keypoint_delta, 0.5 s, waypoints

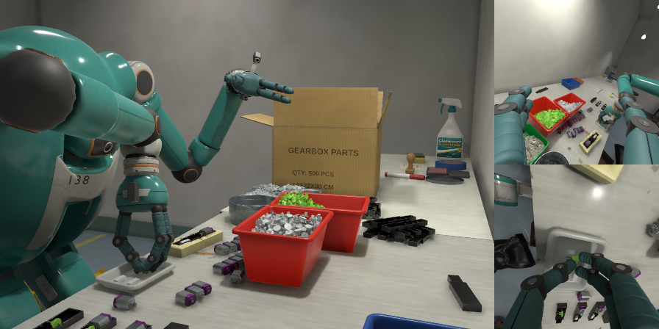R -173 292 785, 6 96 -29, 98 -10 -14, 0, tips 0 -9 145, 12 11 147, -12 4 146. L 27 0 1153, 21 7 -97, -94 -27 -22, 126, tips 0 75 145, 12 -74 147, -12 -74 147. Camera 316, 0 16 99, 100 0 0

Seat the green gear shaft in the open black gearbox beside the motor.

R500500500498500500498501500t500502499i500495498m500500500 L500500500
